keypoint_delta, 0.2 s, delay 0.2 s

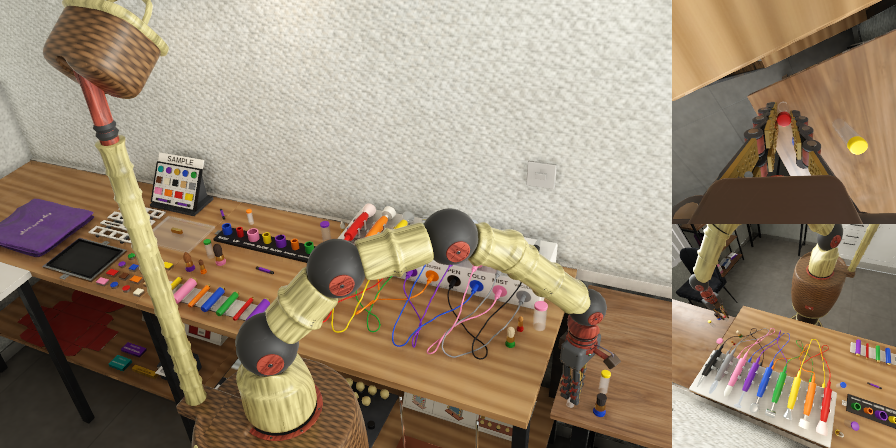R 442 1316 1097, -1 100 0, 75 1 67, 17. Base. Camera 1319, -6 57 82, 99 11 0

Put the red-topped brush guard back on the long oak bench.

R500500501504500502497500496 B500500500
